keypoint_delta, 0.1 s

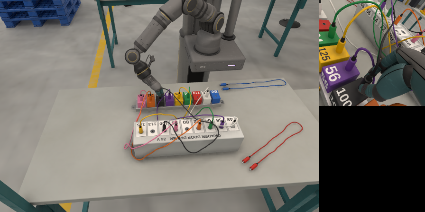R -5 662 712, 23 96 15, 56 0 -83, 2, tips 14 29 104, 15 50 106, 6 38 52. Base. Camera 748, -1 72 69, 100 1 0

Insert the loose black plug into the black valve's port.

R500503500502500497497500505t501517493i501482492m500500500 B500500500
